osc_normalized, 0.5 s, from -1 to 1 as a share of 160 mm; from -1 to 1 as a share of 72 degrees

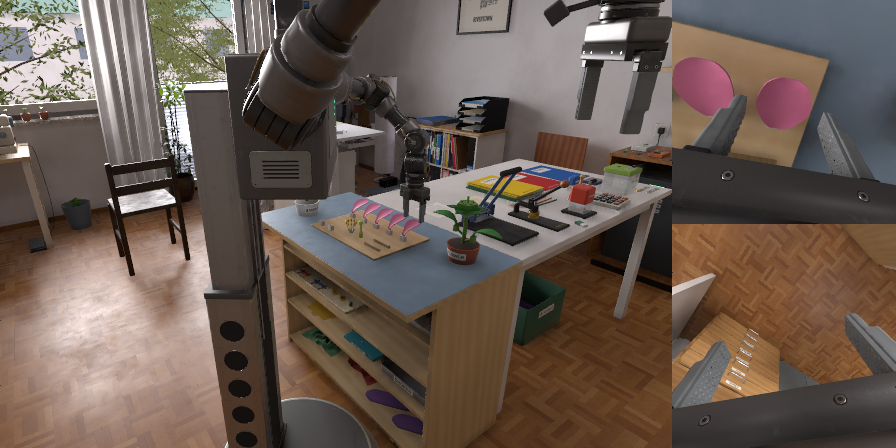R 531 -345 590, 0 0 -100, 0 100 0, 110. L 398 552 96, 0 0 -100, 63 -78 1, 69. Base. Camera 196 -957 681, -6 92 -38, 100 5 -2

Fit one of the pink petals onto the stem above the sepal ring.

[0.000, 0.000, 0.000, 0.000, 0.000, 0.000, -1.00, 0.000, -0.003, -0.123, 0.000, 0.000, 0.000, -0.26, 0.000, 0.000, 0.000]
